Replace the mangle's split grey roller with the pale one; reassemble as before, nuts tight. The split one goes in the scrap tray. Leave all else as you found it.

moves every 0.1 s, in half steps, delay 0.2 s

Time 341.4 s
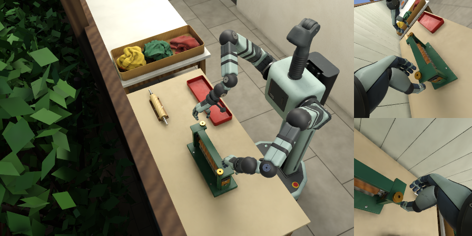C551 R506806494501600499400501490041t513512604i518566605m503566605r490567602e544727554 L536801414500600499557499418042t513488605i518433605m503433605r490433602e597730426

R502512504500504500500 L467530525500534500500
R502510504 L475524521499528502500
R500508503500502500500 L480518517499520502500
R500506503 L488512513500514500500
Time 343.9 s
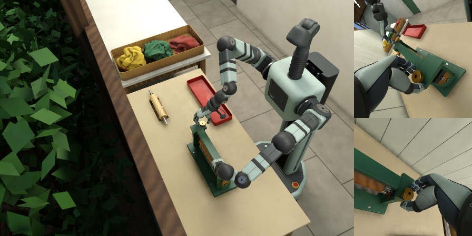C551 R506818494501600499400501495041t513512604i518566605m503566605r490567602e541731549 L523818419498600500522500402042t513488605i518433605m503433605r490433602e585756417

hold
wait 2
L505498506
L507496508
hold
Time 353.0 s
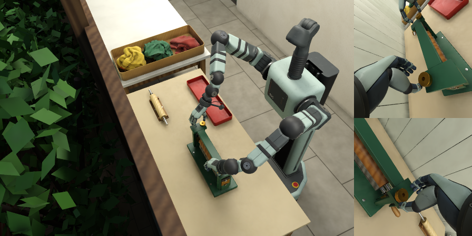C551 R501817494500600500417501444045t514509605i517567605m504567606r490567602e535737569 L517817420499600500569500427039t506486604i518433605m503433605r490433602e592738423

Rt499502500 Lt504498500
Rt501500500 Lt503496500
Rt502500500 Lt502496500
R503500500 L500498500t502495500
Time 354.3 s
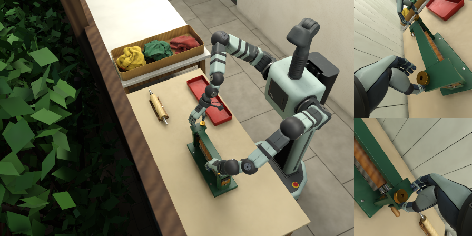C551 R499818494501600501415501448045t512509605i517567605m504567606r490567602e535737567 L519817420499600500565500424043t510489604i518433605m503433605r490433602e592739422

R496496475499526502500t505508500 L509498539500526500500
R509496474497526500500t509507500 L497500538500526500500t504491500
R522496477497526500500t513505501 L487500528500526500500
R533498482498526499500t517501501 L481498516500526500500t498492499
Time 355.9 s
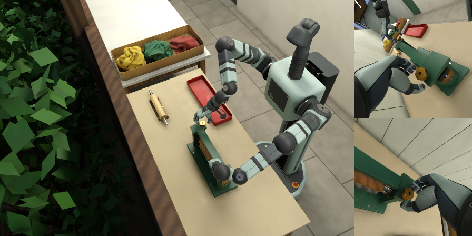C551 R507817494501600500400501494043t513512605i517567605m504567606r490567602e539733550 L520817419500600501522501402042t512488604i518433605m503433605r490433602e587755416

hold
hold
R485502514 L510498520
R469502525 L518498536497500500500
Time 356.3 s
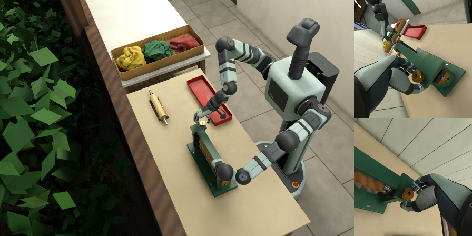C551 R506817494501600500400501494042t513512605i517567605m504567606r490567602e539733550 L522817419500600501522501402042t512488604i518433605m503433605r490433602e588753416

R462502524 L518498540
R464500516 L513498537
R468498496 L505498531t501496500
R475498484t501504500 L495498526t500493500
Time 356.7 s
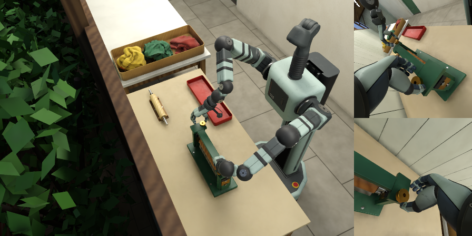C551 R501818497501600500400501494045t512509605i517567605m504567606r490567602e538734553 L525817423500600499522499402046t512492604i518433605m503433605r490433602e588747420

R486498472t504505500 L485500524t499492500
R496498465t507506500 L479500519t498492500
R513500462t510505500 L473498510t495493499
R528500466t514502501 L472500497t493495499
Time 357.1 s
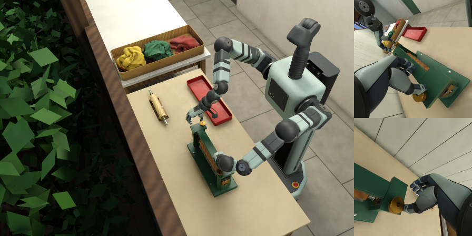C551 R496818496501600501400501494044t505510604i517567605m504567606r490567602e537736551 L525817429500600499522499402045t517491605i518433605m503433605r490433602e587744423

R539500477t515495501 L478502486t493499499
R545500496t513488502 L487500481t497502500
R541502515t507483502 L497496478t498505501
R527500530t501483502 L502496477500500500500t499508501
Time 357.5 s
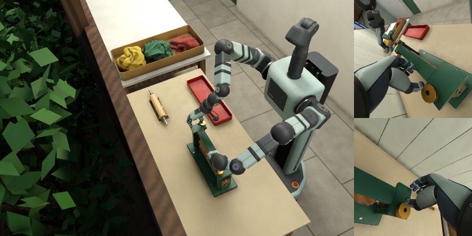C551 R498817490500600500400500494028t514526602i517567605m504567606r490567602e538735547 L518817429500600499522499402035t512481604i518433605m503433605r490433602e585749422

R507500535t498488501 L509498477t501509501
R491500533t494497501 L514500478t503510501
R481498523t492503500 L523500482t504509501
R477496511t492506500 L533500489t506508501
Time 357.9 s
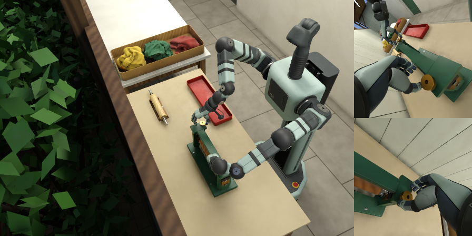C551 R503818494501600500400501494046t521508604i517567605m504567606r490567602e539733550 L518816425500600500522500402037t508483604i518433605m503433605r490433602e585754420

R476496499t495507499 L537498500t507505501
R474498491t498509499 L533498512t507501500
R480498480t501509500 L521498523t502497500
R489498472t504509500 L510500527t499495500
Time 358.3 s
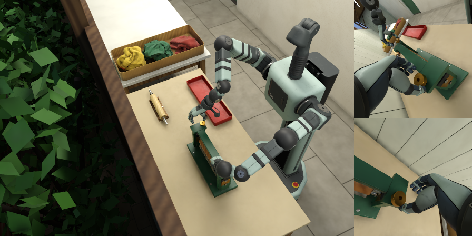C551 R499818497501600500400501494048t510506604i517567605m504567606r490567602e537734553 L523817422500600500522500402047t512493605i518433605m503433605r490433602e587750419

R502500467t507507500 L499500529
R515500466t509504500 L491500528t498494499
R527500473t510498501 L481498523t496492499
R533500485t509492502 L474498515t494491499
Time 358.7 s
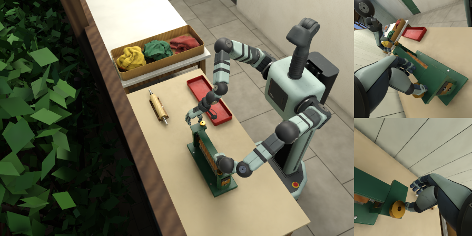C551 R495817493500600501400500494036t506518603i517567605m504567606r490567602e537735549 L525817427500600499522499402048t516494605i518433605m503433605r490433602e588745422

R534502500t506487502 L470498503t490492499
R531502513t502485502 L470498490t488496500
R522502524t498485501 L478502479t487502500
R514502528t496488501e493502522 L489502472t491506500
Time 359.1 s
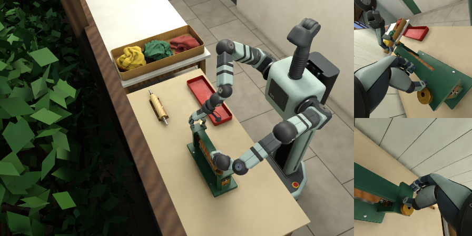C551 R500817489500600500400500494031t517524603i517567605m504567606r490567602e539734546 L522816430500600500522499402039t521485604i518433605m503433605r490433602e585747423

R502500531t494493500 L504500471t494508501
R493498527t495501500 L516498475t500507501
R483496523t496505500 L525498483t505504501
R478498513 L530498492t507503500
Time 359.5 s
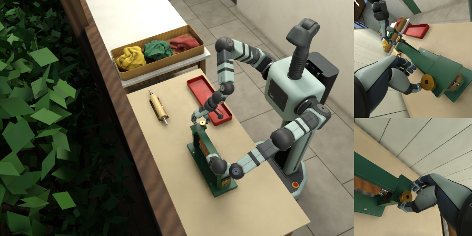C551 R503818495501600500400501494048t516507605i517567605m504567606r490567602e538734551 L517817424500600500522500402038t507484603i518433605m503433605r490433602e584754420

R474498501t499505500 L532498504t507501500
R475498489t501505500 L529498514t508500500
R483498480 L522498524t508497501
R490498473t505506500 L515498531t507495500
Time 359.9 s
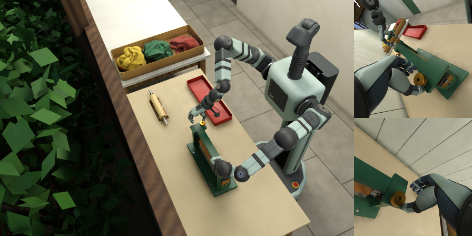C551 R498817497501600500400501494046t510508604i517567605m504567606r490567602e537734554 L522817422500600499522500402046t508492604i518433605m503433605r490433602e587750419

R502498467t508506500 L501498533t503494500
R512498464t511503500 L494500528t500494500
R514500461t513499501 L505500521t498496500
R514500463t512493502 L521500508t496497500
